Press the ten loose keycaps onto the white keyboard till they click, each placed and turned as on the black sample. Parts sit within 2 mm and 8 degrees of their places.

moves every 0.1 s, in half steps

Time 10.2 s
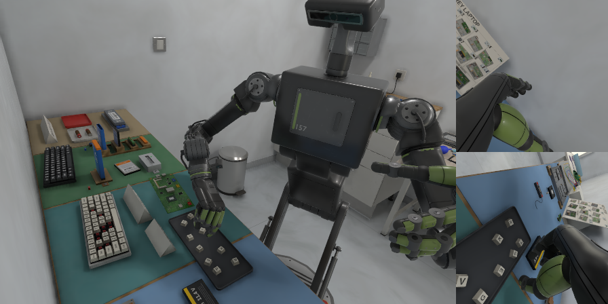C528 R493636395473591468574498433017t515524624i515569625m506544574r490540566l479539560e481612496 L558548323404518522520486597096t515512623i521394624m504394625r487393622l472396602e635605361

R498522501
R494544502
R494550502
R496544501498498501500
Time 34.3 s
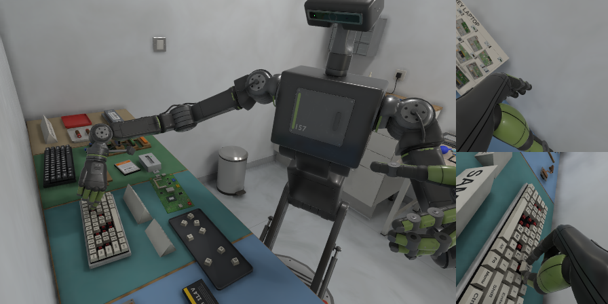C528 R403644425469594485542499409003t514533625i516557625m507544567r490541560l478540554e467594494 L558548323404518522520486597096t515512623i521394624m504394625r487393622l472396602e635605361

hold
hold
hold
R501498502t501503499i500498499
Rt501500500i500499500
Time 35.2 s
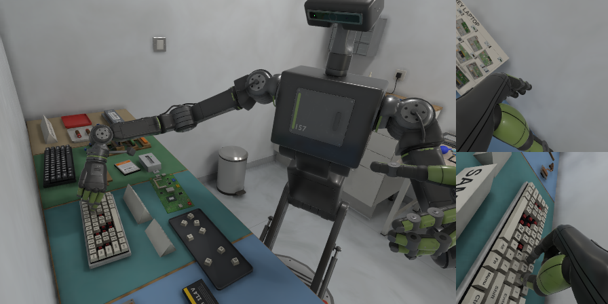C528 R403645425469594485541499409011t514528625i516563626m507544568r490541560l478540555e467594494 L558548323404518522520486597096t515512623i521394624m504394625r487393622l472396602e635605361

R497488510505496503500m500498504l500500503
R492492519512492508500m499499504r500500502l500500502
R489494522514490512500t501501500r500500502l500500502
R492494522515490509500r500500502
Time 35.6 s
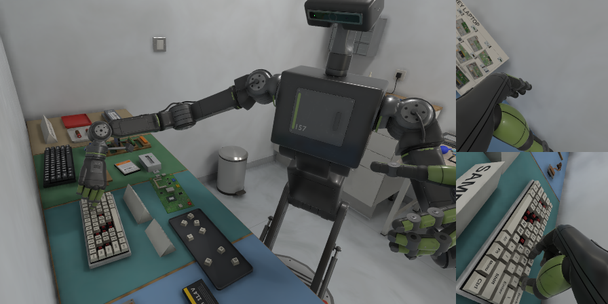C528 R402644428465593490546508411018t514524625i515570626m506543572r490541563l478540557e466592495 L558548323404518522520486597096t515512623i521394624m504394625r487393622l472396602e635605361

R496494514509494505500m500501502r500500502
Rl501499501
Rr500499501
Rr500499501
hold
Rl500500501
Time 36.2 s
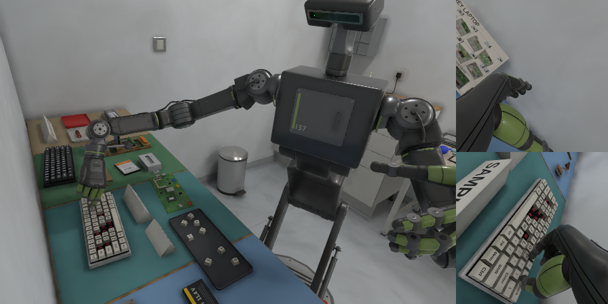C528 R401643430463593493548512413017t515525625i515570626m506544574r490540566l479539559e465591495 L558548323404518522520486597096t515512623i521394624m504394625r487393622l472396602e635605361

R503502500
R503508500
R504514499
R504516499
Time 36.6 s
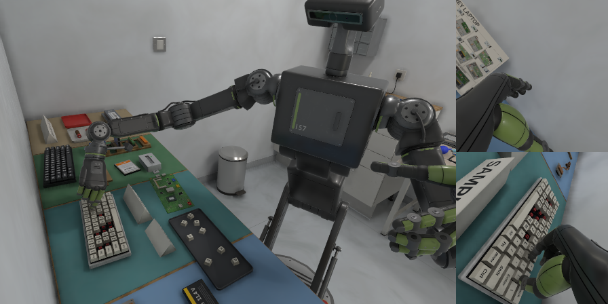C528 R401645429463593492548512413016t515525625i515568625m506544574r490540566l478539560e465592494 L558548323404518522520486597096t515512623i521394624m504394625r487393622l472396602e635605361

R506524501
R506534501
R505538503i500504501
Ri500506502
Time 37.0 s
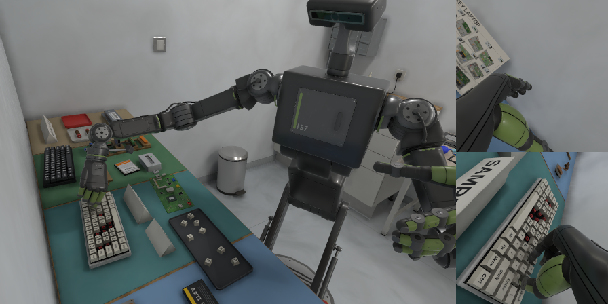C528 R401645428462592490548510413014t515525625i515563623m506544574r490540566l478539560e466593493 L559548323404517522520486597096t515512623i521394624m504394625r487393622l472396602e635605361

Ri500508503
Ri500510503
Ri500511503
R500518510i500512503
R497490510i500513503
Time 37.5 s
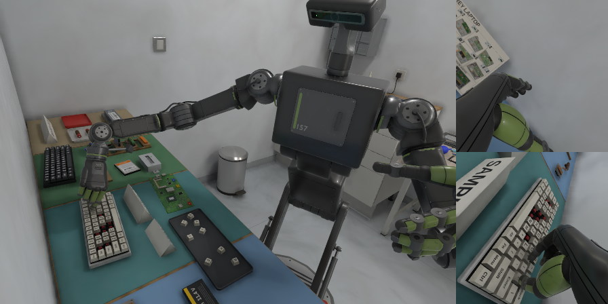C528 R401645429463592491548511413016t515525625i515567625m506544574r490540566l478539560e466593494 L558548323404517522520486597096t515512623i521394624m504394625r487393622l472396602e635606361

R510470503504494499500i500512503
R535460490500486500500i500507501
R563460483500478500500i500496499
R585464475497470500500i500493498
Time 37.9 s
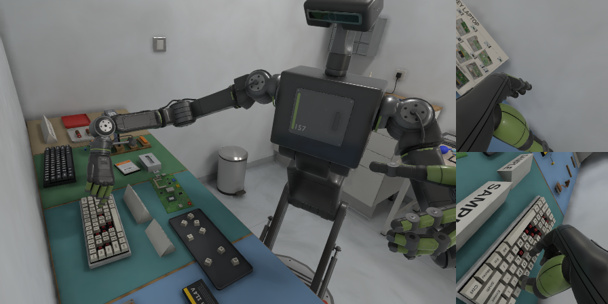C528 R410638426464593487559511420019t515525625i515574626m506544574r490540566l478539560e466591498 L557548323404518522520486597096t515512623i521394624m504394625r487393622l472396602e635605361

R600472469496462498500i500494499
R607482464496458498500e504502515
R610490461496458498500
R610496461496458498500
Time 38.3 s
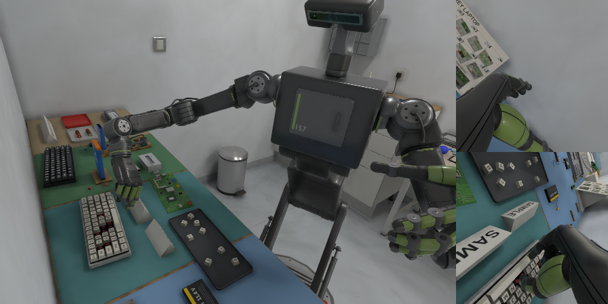C528 R433635418471592475580509441017t515525625i515570626m506544574r490540566l478539560e467591502 L558548323404518522520486597096t515512623i521394624m504394625r487393622l472396602e635606361

R610500461495458497500
R613500461495456497500
R611502463496458495500
R607502461496458495500
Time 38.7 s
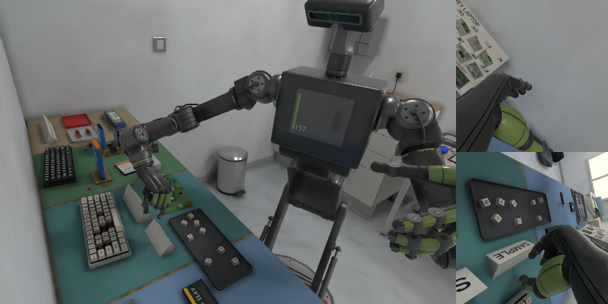C528 R458636408483592464595506470017t515525625i515570626m506544574r490540566l478539560e469596499 L558548323404518522520486597096t515512623i521394624m504394625r487393622l472396602e635606361

R610504461496456495500
R607504461498458497500
R608506460498458497500
R608506460498458497500
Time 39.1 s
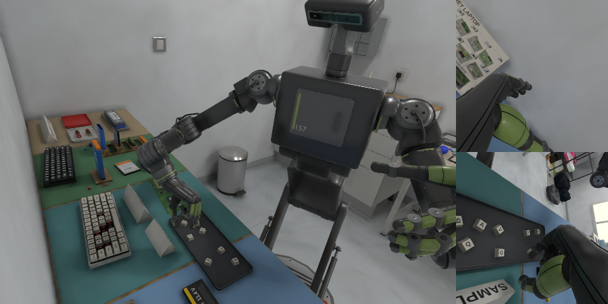C528 R482638399498591459600503502017t515525625i515570626m506544574r490540566l478539560e471603487 L558548323404518522520486597096t515512623i521394624m504394625r487393622l472396602e635606361

R608510462499458496500
R607516461498458494500
R600524461498460494500
R591530466499464496500
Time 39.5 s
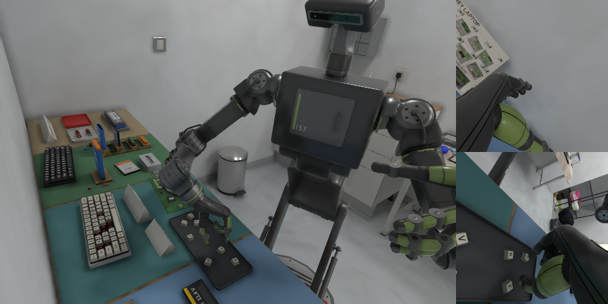C528 R505643390514591461595499533017t515525625i515570626m506544574r490540566l478539560e477609472 L558548323404518522520486597096t515512623i521394624m504394625r487393622l472396602e635606361

R577534472499470498500
R559532478499476498500
R537522489499486498500
R516508498499494498500
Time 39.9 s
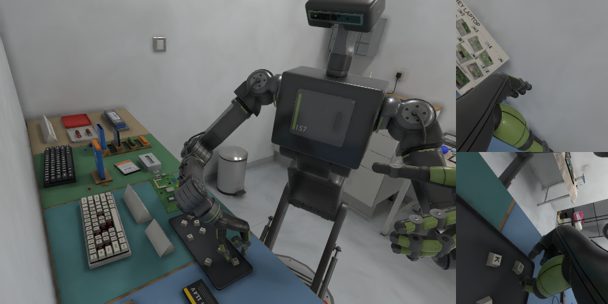C528 R517649386521590463588499547017t515525625i515570626m506544574r490540566l478539560e483612462 L558548323404517522520486597096t515512623i521394624m504394625r487393622l472396602e635606361

hold
R500498503500500500500
hold
R498504501500502500500t500505500i500493500
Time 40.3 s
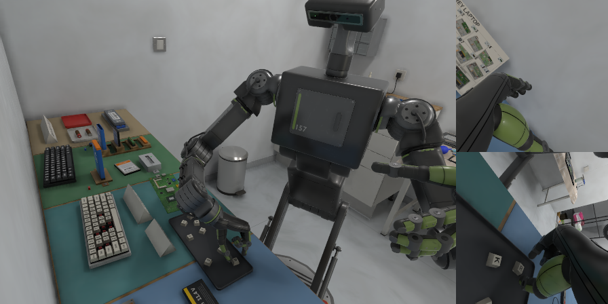C528 R517649386521590463588498547017t515525625i515570626m506544574r490540566l478539560e483613461 L558548323404518522520486597096t515512623i521394624m504394625r487393622l472396602e635606361

R498514501500504500500
R498518501t500505500i500493500
R500514500t500505500i501493500
R500508500t500505500i501493500
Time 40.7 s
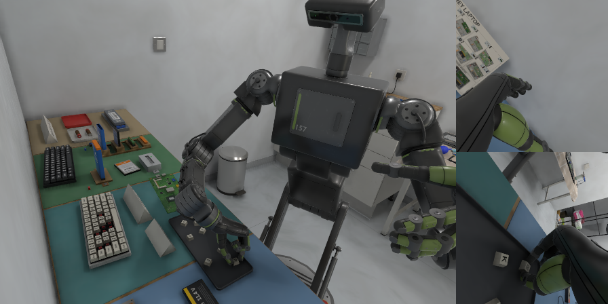C528 R517652385521590463589498545006t515531625i516561626m506544574r490540566l478539560e484613462 L558548323404518522520486597096t515512623i521394624m504394625r487393622l472396602e635606361

Rt500505500i501493500
R500502503t500506499i501492499
Rt500504499i500493498l500500499
Rt500508497i501490496m500500497r500500497l500500497
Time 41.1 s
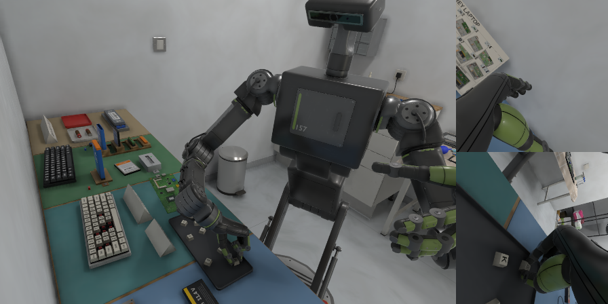C528 R517652386521590463589498545003t515533625i516558627m506544574r490540566l478539559e484613462 L558548323404518522520486597096t515512623i521394624m504394625r487393622l472396602e635606361

Rt501508497l501500497
R500494503m500500497r500500497
R500480503m500500497r500500497l501501498
R490470503500510500500t501507498i501493498m500500497l500500498
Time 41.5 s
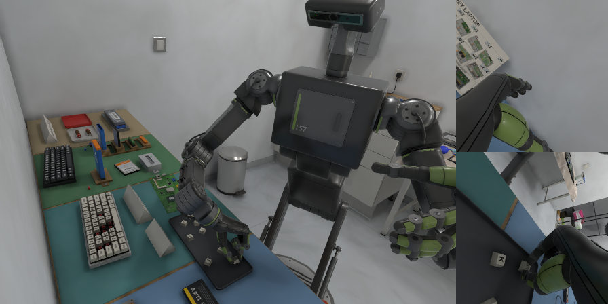C528 R516650385520591463589498545003t515533624i516557626m506544570r490540562l479540556e483613462 L558548323404518522520486597096t515512623i521394624m504394625r487393622l472396602e635606361

R472470507500526500500t501505499i501495499m500500497r500501497l500500498
R456472512500542500500m500500497l500500498
R442470513500558500500m500500499r500501499l500501499
R432472514499568498500
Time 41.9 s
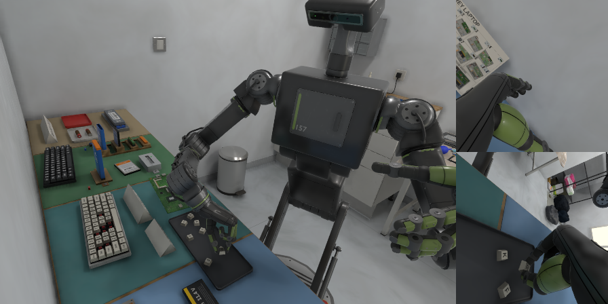C528 R505644387505591458600499510003t515532625i516557626m506544567r490541559l479540554e479612472 L558548323404517522520486597096t515512623i521394624m504394625r487393622l472396602e635606361

R426476513499572498500
R423482513500574500500
R422486511500576500500
R423488510500576500500
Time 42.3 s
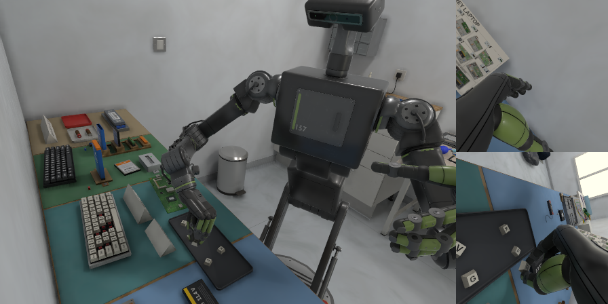C528 R487640390482591462589498454003t515532625i516558626m506544568r490541560l478541554e477610488 L558548323404518522520486597096t515512623i521394624m504394625r487393622l472396602e635606361

R422490508500576500500
R422492508500576500500
R421492510500576500500t501507498i501494498
R419492508500576500500e522520503
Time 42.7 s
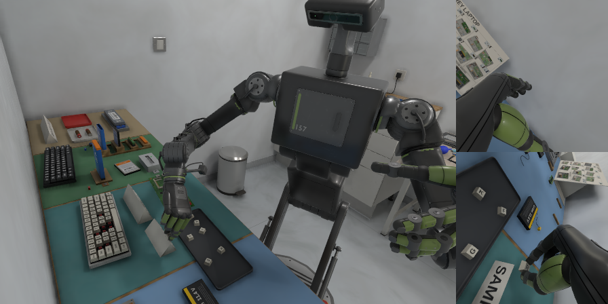C528 R468639392464591478549498413003t515533624i516557626m506544568r490541560l478541554e479610495 L558548323404518522520486597096t515512623i521394624m504394625r487393622l472396602e635606361

R421492507500576500500t501508498i501493497m500500499e528528483
R421492507501578502500t501508498i501492497m500500498r499501499l500500499
R418492506501576502500r499501498
R417494505501576502500m500500498
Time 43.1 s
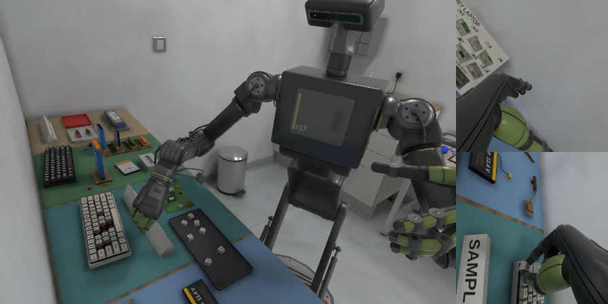C528 R449637395458591501493498400003t515533624i516557626m506544566r490542558l478541553e484616490 L558548323404518522520486597096t515512623i521394624m504394625r487393622l472396602e635605361

R415496506501578502500l500500499
R415498506500578500500
R415502506500576500500
R420508505501574502500
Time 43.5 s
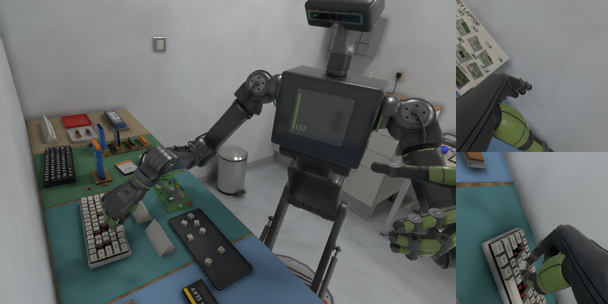C528 R430638397466591524439498421003t515533624i516557626m506544565r490542558l478541553e486618475 L558548323404518522520486597096t515512623i521394624m504394625r487393622l472396602e635605361

R425512506501570502500
R435514506503560500500
R448514506503546500500
R467512503500530500500
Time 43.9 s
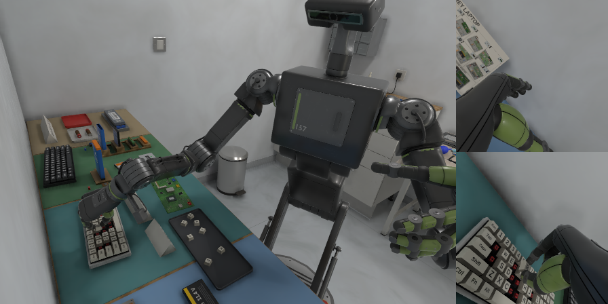C528 R418642399478591536413499452003t515533624i516557626m506544565r490542558l478541553e486614460 L558548323404518522520486597096t515512623i521394624m504394625r487393622l472396602e635605361

R488506502500514500500
Rt501507498i501494498
Rt501505499i501495499m500500501r500500501
Rl501500501
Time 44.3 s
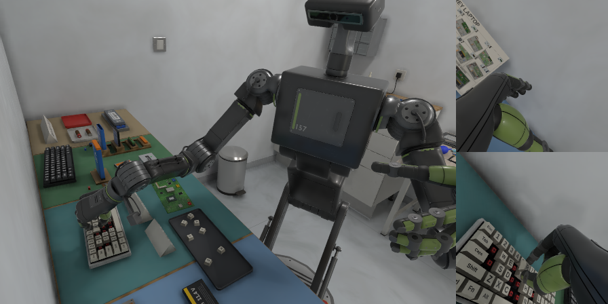C528 R417642399480591537411499455003t515533624i516558626m506544566r490542558l478541553e486613458 L558548323404518522520486597096t515512623i521394624m504394625r487393622l472396602e635605361

R501502502m500500502r500500502l501500502
R501512504502502499500
R501518504
R501514502
